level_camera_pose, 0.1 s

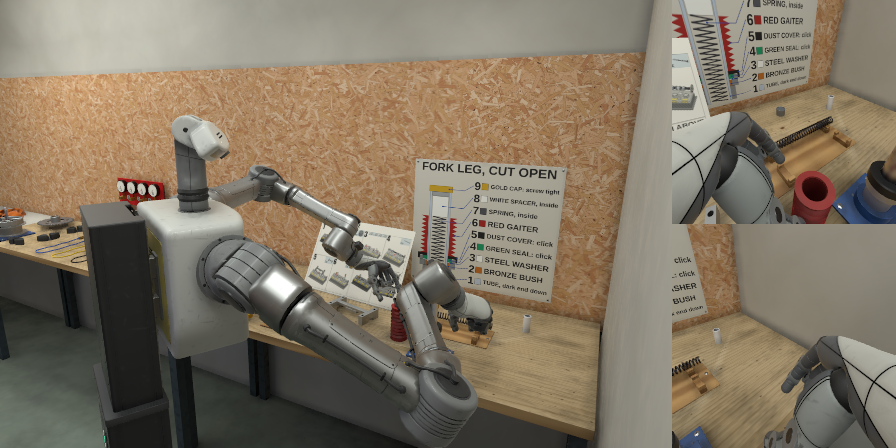R 339 567 1112, 3 87 50, 100 0 -6, 30, tips 13 19 134, 17 83 135, 7 47 80, -11 44 72. L 170 600 1407, 38 82 -44, -75 0 -66, 43, tips 12 -10 134, 16 -92 135, 6 -47 80, -11 -44 71. Base. Camera 741, 0 26 97, 100 0 0
R585642528503587550600500494030t500500500i500500500m500500500r500500500 L542650602538582456425500434043t500500500i500500500m500500500r500500500 B500500500

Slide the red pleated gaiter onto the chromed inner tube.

R585642528503586550600500494030 L546654598538582457425500434043r500500499
